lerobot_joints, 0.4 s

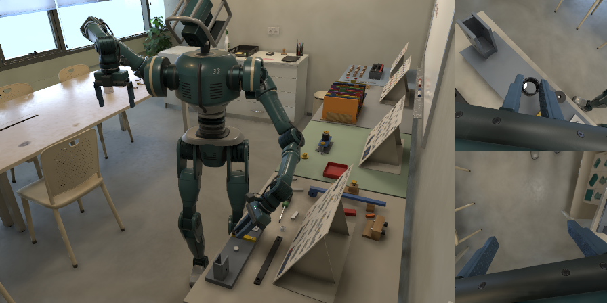R joints -20 138 37 107 -45 84 -142, 390 -253 485, 0 0 -100, 0 100 0, 110. L joints 38 32 -34 60 -94 66 -73, 576 222 94, 25 -65 -72, -94 -35 -1, 26. Torso joints 494. Base. Camera 1547 382 925, -87 -17 -46, -18 98 -3
{"right_j1.pos": -19.5, "right_j2.pos": 138.0, "right_j3.pos": 36.6, "right_j4.pos": 106.6, "right_j5.pos": -45.2, "right_j6.pos": 84.4, "right_j7.pos": -141.8, "right_grip.pos": 100, "left_j1.pos": 38.1, "left_j2.pos": 32.3, "left_j3.pos": -34.2, "left_j4.pos": 59.7, "left_j5.pos": -94.0, "left_j6.pos": 65.9, "left_j7.pos": -73.0, "left_grip.pos": 23, "t1.pos": 493.9, "forward.pos": 0.0, "left.pos": 0.0, "turn_left.pos": 0.0}

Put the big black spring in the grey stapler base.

{"right_j1.pos": -19.6, "right_j2.pos": 138.0, "right_j3.pos": 36.5, "right_j4.pos": 106.5, "right_j5.pos": -45.2, "right_j6.pos": 84.4, "right_j7.pos": -141.9, "right_grip.pos": 100, "left_j1.pos": 41.0, "left_j2.pos": 27.4, "left_j3.pos": -34.9, "left_j4.pos": 48.5, "left_j5.pos": -94.1, "left_j6.pos": 63.8, "left_j7.pos": -79.3, "left_grip.pos": 16, "t1.pos": 494.0, "forward.pos": 0.0, "left.pos": -0.1, "turn_left.pos": 0.0}
